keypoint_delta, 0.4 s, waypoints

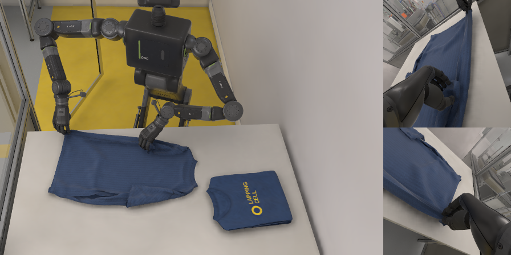R -496 1613 1317, 0 100 -3, 5 -3 -100, 0, tips 14 42 124, 23 53 126, 2 52 126, -13 47 121, -27 49 110. L -96 1631 1278, -1 100 -2, 82 2 58, 29, tips 15 -25 124, 21 -68 125, 4 -69 125, -12 -69 122, -28 -70 109. Base. Camera 2465, 6 76 65, 100 -8 0

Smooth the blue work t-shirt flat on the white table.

R500501502499500497499499497t505534482i496480491m502490495r500500500l500500500 L500492500496500497504500503t500499500i500501500m500500500r500500500l500500500 B500499500
